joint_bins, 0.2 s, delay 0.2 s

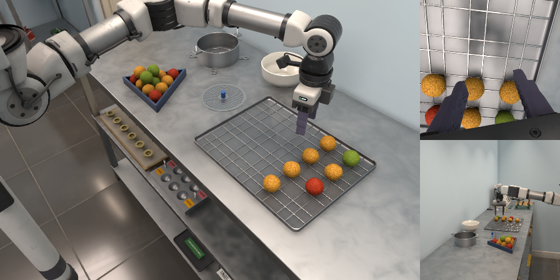R joints 0 99 97 77 80 86 4, 719 -374 931, 0 0 -100, 99 17 0, 57. Torso joints 643. Base. Camera 116 -661 1495, 50 52 -69, 68 -73 -6

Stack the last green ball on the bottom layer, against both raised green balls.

157 123 130 84 128 130 128 131 128 128 128 128
